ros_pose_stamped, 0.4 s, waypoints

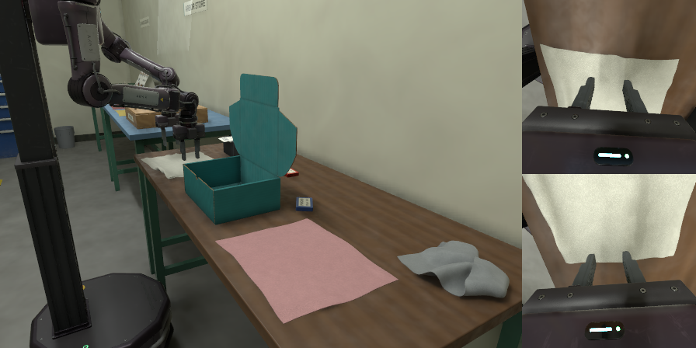R 386 -75 67, 0 0 -100, 100 2 0, 42. L 379 169 68, 0 0 -100, 100 2 0, 45. Base. Camera -9 -1341 446, 46 83 -33, 87 -49 0
right_pose: {position: {x: 0.3856, y: -0.0746, z: 0.0670}, orientation: {x: -0.700, y: -0.714, z: 0.001, w: 0.002}}
right_gripper: {position: 0.0421}
left_pose: {position: {x: 0.3795, y: 0.1695, z: 0.0684}, orientation: {x: -0.698, y: -0.716, z: 0.001, w: 0.002}}
left_gripper: {position: 0.0446}
base: {forward: 0.0000, left: 0.0000, turn_left: 0.000}

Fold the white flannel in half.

right_pose: {position: {x: 0.3885, y: -0.0738, z: 0.0139}, orientation: {x: -0.695, y: -0.719, z: 0.001, w: 0.002}}
left_pose: {position: {x: 0.3797, y: 0.1757, z: 0.0144}, orientation: {x: -0.695, y: -0.719, z: 0.000, w: -0.002}}
left_gripper: {position: 0.0451}
base: {forward: 0.0001, left: 0.0001, turn_left: 0.000}
